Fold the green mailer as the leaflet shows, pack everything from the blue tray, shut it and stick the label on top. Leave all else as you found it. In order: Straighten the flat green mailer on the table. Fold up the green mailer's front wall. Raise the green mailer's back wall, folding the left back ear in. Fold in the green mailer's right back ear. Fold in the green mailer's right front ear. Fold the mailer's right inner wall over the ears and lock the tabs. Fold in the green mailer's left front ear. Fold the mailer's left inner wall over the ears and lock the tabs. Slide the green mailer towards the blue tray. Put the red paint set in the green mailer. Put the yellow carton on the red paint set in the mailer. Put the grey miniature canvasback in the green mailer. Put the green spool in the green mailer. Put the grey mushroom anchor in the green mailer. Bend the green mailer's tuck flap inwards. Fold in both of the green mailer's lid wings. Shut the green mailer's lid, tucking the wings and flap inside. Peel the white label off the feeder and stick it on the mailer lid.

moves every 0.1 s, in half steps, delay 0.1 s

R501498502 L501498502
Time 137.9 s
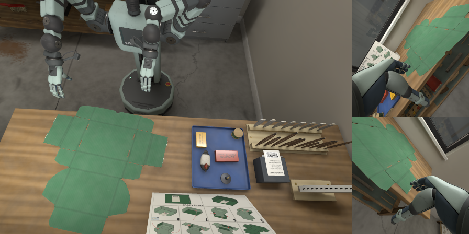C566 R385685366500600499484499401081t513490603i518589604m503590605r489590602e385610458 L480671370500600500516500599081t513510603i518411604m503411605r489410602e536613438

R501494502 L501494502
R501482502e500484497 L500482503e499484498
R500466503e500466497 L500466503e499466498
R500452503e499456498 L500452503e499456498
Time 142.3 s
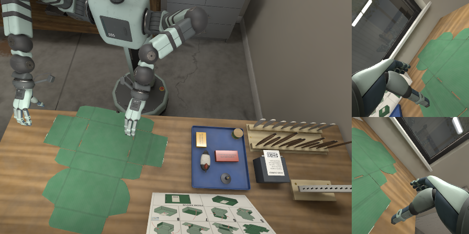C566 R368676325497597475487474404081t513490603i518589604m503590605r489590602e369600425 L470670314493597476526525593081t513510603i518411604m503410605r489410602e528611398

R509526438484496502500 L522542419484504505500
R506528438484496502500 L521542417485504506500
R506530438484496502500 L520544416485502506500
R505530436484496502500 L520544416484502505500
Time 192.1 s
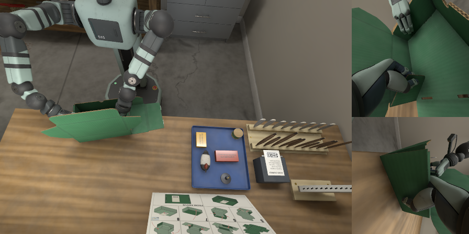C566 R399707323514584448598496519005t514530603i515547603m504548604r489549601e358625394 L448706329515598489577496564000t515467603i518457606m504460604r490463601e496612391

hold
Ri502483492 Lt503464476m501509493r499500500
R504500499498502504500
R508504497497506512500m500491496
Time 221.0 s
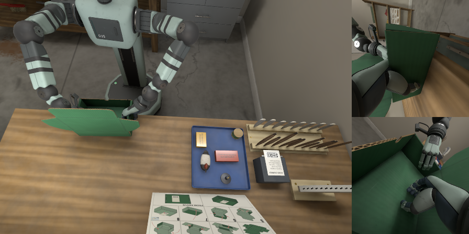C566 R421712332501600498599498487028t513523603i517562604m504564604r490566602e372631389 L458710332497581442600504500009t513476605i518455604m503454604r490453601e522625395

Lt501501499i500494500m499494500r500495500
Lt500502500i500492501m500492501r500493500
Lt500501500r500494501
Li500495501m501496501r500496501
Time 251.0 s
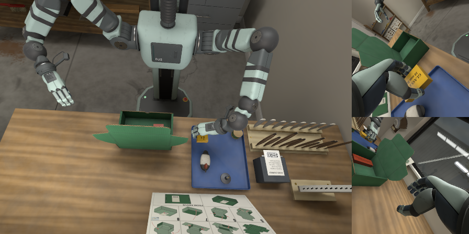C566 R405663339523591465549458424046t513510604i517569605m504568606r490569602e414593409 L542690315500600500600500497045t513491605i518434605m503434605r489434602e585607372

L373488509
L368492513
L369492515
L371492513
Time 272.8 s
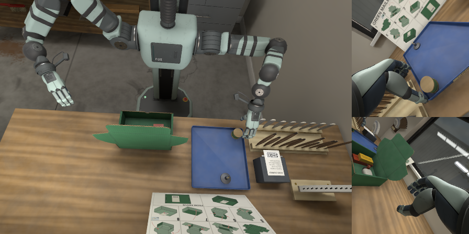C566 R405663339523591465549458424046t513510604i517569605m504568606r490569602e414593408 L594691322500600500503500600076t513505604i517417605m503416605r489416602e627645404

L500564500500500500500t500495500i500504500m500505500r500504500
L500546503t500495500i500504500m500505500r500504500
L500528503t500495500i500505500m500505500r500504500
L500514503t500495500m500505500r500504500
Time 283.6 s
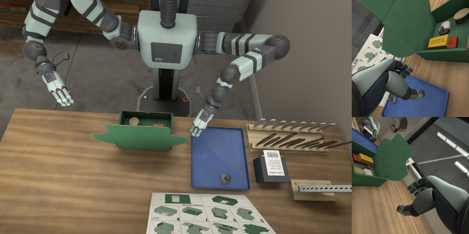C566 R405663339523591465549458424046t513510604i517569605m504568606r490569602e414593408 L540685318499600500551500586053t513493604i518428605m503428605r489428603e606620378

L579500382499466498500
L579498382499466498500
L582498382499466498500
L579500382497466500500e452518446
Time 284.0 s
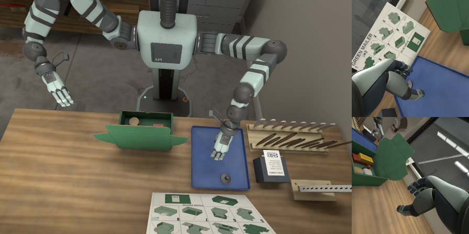C566 R405663339523591465549458424046t513510604i517569605m504568606r490569602e414593408 L558685292500600501527499596053t513493604i518428605m503428605r489428603e603622373

L578508380497468500500
L571514391500470500500
L545508432499482498500
L512502476497494500500
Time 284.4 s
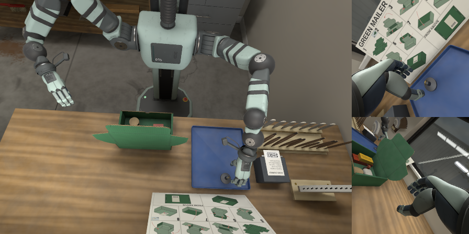C566 R405663339523591465549458424046t513510604i517569605m504568606r490569602e414593409 L573687271500600501506499600053t513493604i518428605m503428605r489428603e591626361

hold
hold
hold
L498500501
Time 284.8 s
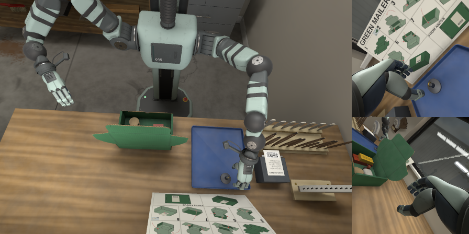C566 R405663339523591465549458424046t513510604i517569605m504568606r490569602e414593409 L575688267500600500503500600053t513493604i518428605m503428605r489428603e589628359

R499500498
hold
hold
hold
hold
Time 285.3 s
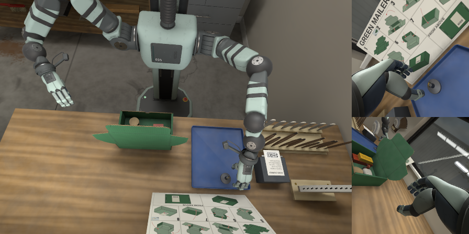C566 R405663339523591465549458424046t513510604i517569605m504568606r490569602e414593409 L574688267500600500503500600053t513493604i518428605m503428605r489428603e589628359

R501500502 L501540502t500498500i500501500m500502500r500501500
L500578503t500495500i500504500m500505500r500505500
L501584502
L501566502t500495500i500505500m500505500r500505500
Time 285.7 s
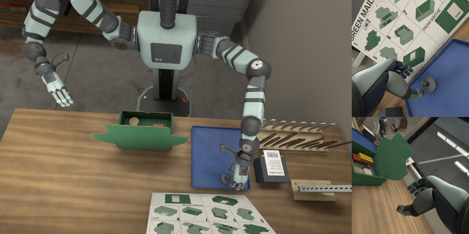C566 R405663339523591465549458424046t513510604i517569605m504568606r490569602e414593409 L574698267500600500503500600048t513491604i518430605m503431605r489430603e590631358

L501552504t500496500i500505500m500505500r500505500
L500538503t500496500i500505500m500505500r500505500
L501520502t500496500i500505500m500505500r500506500
Lt500496500i500505500m500504500r500506500
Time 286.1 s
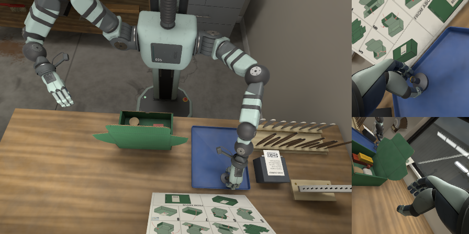C566 R405663339523591465549458424046t513510604i517569605m504568606r490569602e414593409 L574708268500600500503500600038t513486604i518435606m503436605r489436603e591637357

Lt500496500i500506500m500504500r500506500
Lt500496500i500506500m500504500r500506500
Lt500496500i500506500m500504500r500506500
Lt500496500i500506500m500504500r500506500
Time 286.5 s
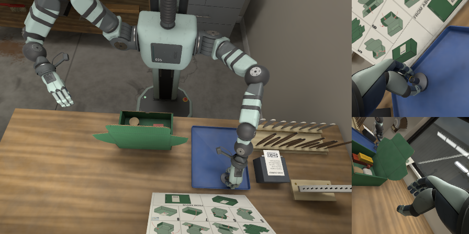C566 R405663339523591465549458424046t513510604i517569605m504568606r490569602e414593409 L574709267500600500503500600027t513481604i517443606m503441605r489444603e591637357

Lt500496500i500506500m500504500r500506500
Lt500496500i500506500m500504500r500506499
Lt500495500i500506500m500504500r500506499
Lt500495500i500506500m500504500r500506500
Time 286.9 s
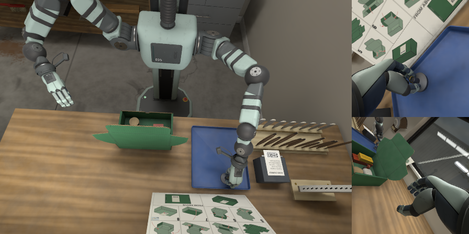C566 R405663339523591465549458424046t513510604i517569605m504568606r490569602e414593409 L574709267500600500503500600017t513477605i518449606m503446605r489451602e591637357

L500500503t500495500i500501499m500504500r500505500
Lm500504500r500504500
Lt499500500m500505500
Lt500501500m500505500
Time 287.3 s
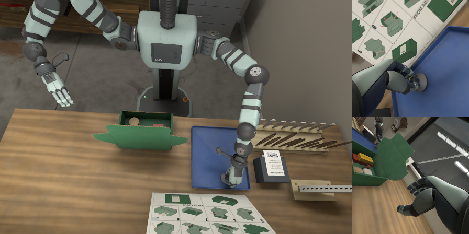C566 R405663339523591465549458424046t513510604i517569605m504568606r490569602e414593409 L574709268500600500503500600010t513474605i518450605m503451605r489457602e591637357

Lm500505500
Lt500497499m500500499r500499500
Lt501490497i500504499m500501499
Lt501486496i500506498m500502498
R501498504 Lt501489497i500505498
R501498504 L500498503t501488497i499506498m500504499
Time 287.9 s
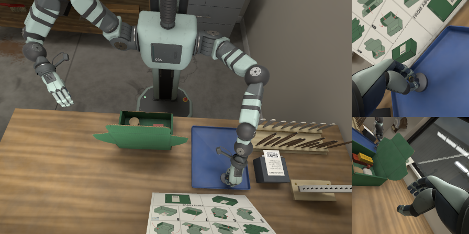C566 R405663339523591465549458424046t513510604i517569605m504568606r490569602e414593409 L574709268500600500503500600007t513472604i518451605m503454605r489457602e591637357

Lt501487496i499508497m501504498
hold
Lt501487496i499509497m501505498r500501500
hold
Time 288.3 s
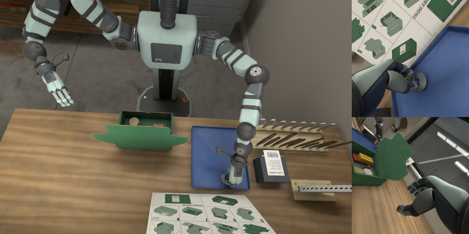C566 R405663339523591465549458424046t513510604i517569605m504568606r490569602e414593409 L574709268500600500503500600006t513471604i518450605m504454605r489456602e591637357

L500482503
L500454503
L500422503t501485495i500511496
L500400503t501483494i500512496m500506497
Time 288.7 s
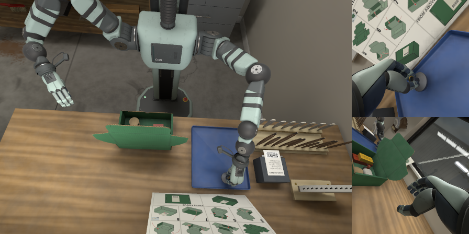C566 R405663339523591465549458424046t513510604i517569605m504568606r490569602e414593409 L574703268500600500503500600006t513471604i517450605m504454605r489457602e591635357

L489406518500506500500t501482493i500513495
R500498503 L468432544500514500500
L449460572500524500500t502482493i498514495m501507497r500501500
L434480593500532500500t502482493
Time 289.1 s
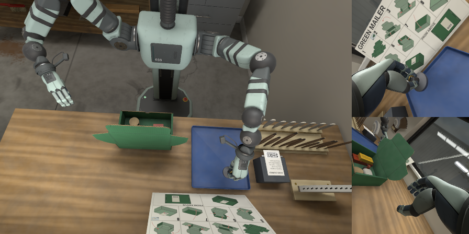C566 R405663339523591465549458424046t513510604i517569605m504568606r490569602e414593409 L569687274500600500510500599005t512470604i519451605m503455605r489457602e592625362

L424490603500536500500e544488542
L421492605500538500500e536494535
L423492604500540500500e528494531
L421494605500540500500i500516494m500504498e520494527
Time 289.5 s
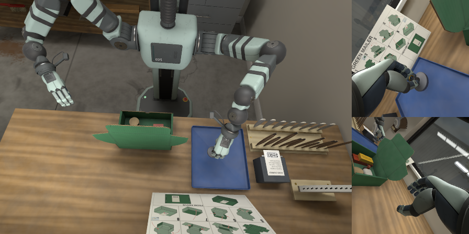C566 R405663339523591465549458424046t513510604i517569605m504568606r490569602e414593409 L553685295500600500537500593004t514470604i517450606m504456605r489458602e601621372

L420494604501538502500e513492521
L419494602503538500500e504490512
L409494585502544499500
L390496559500552500500
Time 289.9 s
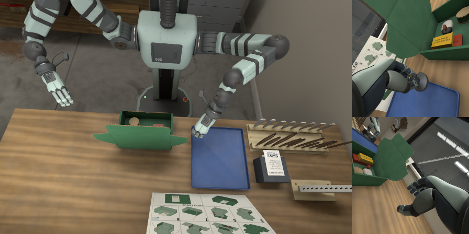C566 R405663339523591465549458424046t513510604i517569605m504568606r490569602e414593409 L536684317501600500562500578004t513470604i519451606m503456605r489458602e605619377

L377498539501558502500
L372500532501560502500
L373498534500560500500e420496445
L375496535500560500500
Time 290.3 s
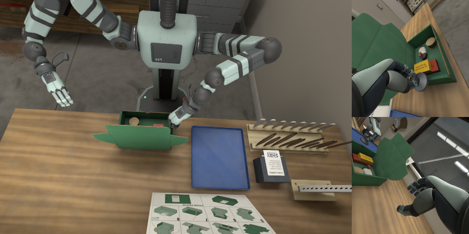C566 R405663339523591465549458424046t513510604i517569605m504568606r490569602e414593408 L509684326501600500589500545004t513470604i519451606m503456605r489458602e593616369

L375496535501560502500
L376496534501558502500
L406498527500544500500
L456498515498522501500
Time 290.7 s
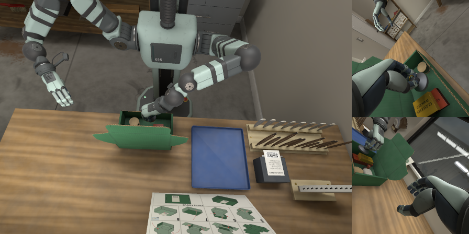C566 R404663339523591465549458424046t513510604i517569605m504568606r490569602e414593409 L482684333501600500600499503004t513470604i519451606m503456605r489458602e572615359

hold
hold
Li498516493m500503498
hold
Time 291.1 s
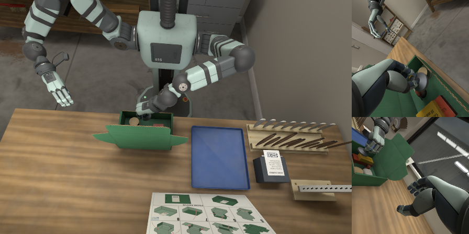C566 R405663339523591465549458424046t513510604i517569605m504568606r490569602e414593409 L480684334500600500600500498004t513470604i519451606m503456605r489458602e567615358

L498498501
R500500503 L500498500
Lt505482494i495515493m501505498r500501500
hold
